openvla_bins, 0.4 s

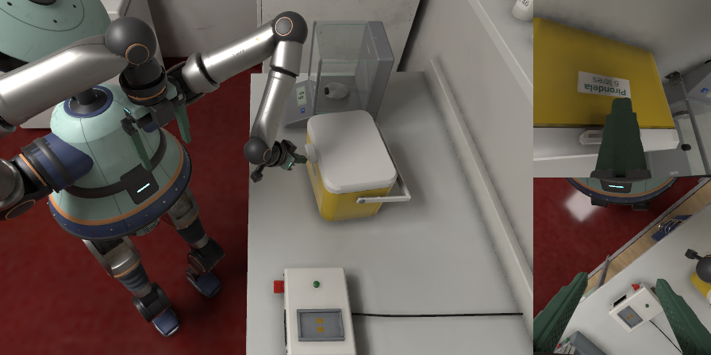R -187 -52 720, 1 59 80, 70 -58 42, 80. L 104 -53 1125, 55 5 83, -63 -63 45, 0. Camera 1030, 0 -60 -80

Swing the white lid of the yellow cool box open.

128 128 128 128 128 128 255 136 113 110 130 130 126 1
